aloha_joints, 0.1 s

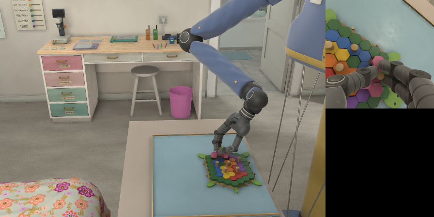R joints 49 38 -120 127 45 -97 143, 459 -132 71, 47 -19 -86, 14 -95 29, 2, tips 0 -14 176, 15 6 176, -15 13 178. Torso joints 869. Camera 1095 912 833, -31 -85 -43, -94 35 -1
[0.858, 0.655, -2.103, 2.211, 0.780, -1.693, 2.504, 0.01, 0.000, -0.014, 0.176, 0.015, 0.006, 0.176, -0.015, 0.013, 0.178, 0.869]

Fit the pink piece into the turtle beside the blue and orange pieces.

[0.820, 0.683, -2.063, 2.216, 0.790, -1.638, 2.410, 0.00, 0.000, -0.011, 0.175, 0.015, 0.006, 0.177, -0.015, 0.008, 0.176, 0.869]
